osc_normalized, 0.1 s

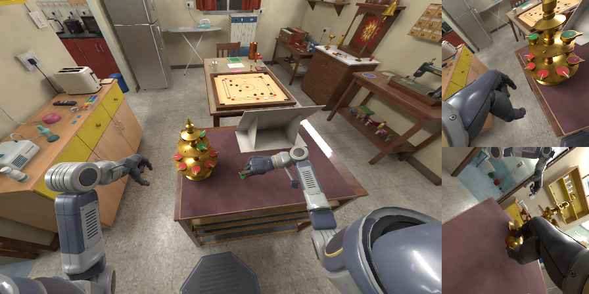R 457 -182 911, 26 42 -87, -9 91 41, 12, tips 15 29 124, 15 66 125, 7 45 63, -10 43 56, -22 41 51. L 437 217 1028, 0 -26 -97, -100 -1 0, 32, tips 15 -14 124, 15 -79 126, 7 -43 74, -10 -40 66, -22 -39 60. Base. Head -8 48. Camera 111 -11 1510, 66 -9 -74, -14 -99 0

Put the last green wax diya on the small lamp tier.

[0.000, 0.029, -0.061, 0.006, 0.003, 0.039, 1.00, 0.000, 0.000, 0.000, 0.000, 0.000, 0.000, 0.000, 0.000, 0.000, 0.000, 0.000, 0.000, 0.000, 0.000, 0.000, 0.000, 0.000, 0.000, 0.000, 0.000, 0.000, 0.32, 0.000, 0.000, 0.000, 0.000, 0.000, 0.000, 0.000, 0.000, 0.000, 0.000, 0.000, 0.000, 0.000, 0.000, 0.000, 0.000, 0.000, 0.000, 0.000, 0.000]
